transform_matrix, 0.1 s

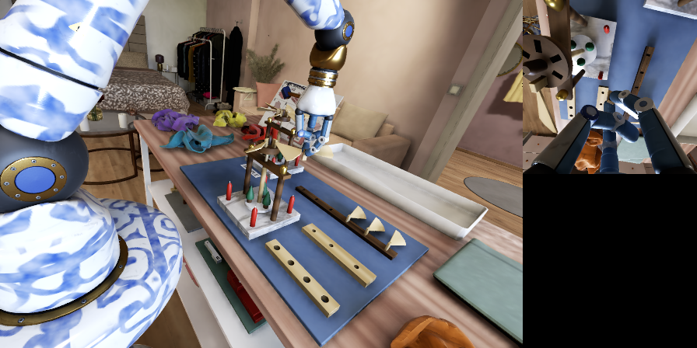R 545 49 206, 1 0 -100, 95 -31 1, 14, tips 0 28 101, 8 4 147, -8 4 147. Base. Camera 129 -324 408, 54 70 -47, 82 -55 14
matrix: 0.311 0.950 0.007 0.545 0.950 -0.311 -0.002 0.049 0.000 0.007 -1.000 0.206; gripper: 0.014; thumb: 0.000 0.028 0.101; index: 0.008 0.004 0.147; middle: -0.008 0.004 0.147
base: 0.000 0.000 0.000

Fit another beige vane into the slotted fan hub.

matrix: 0.409 0.913 -0.011 0.504 0.913 -0.409 0.001 0.067 -0.004 -0.010 -1.000 0.241; gripper: 0.012; index: -0.007 0.004 0.140; middle: 0.006 0.002 0.140
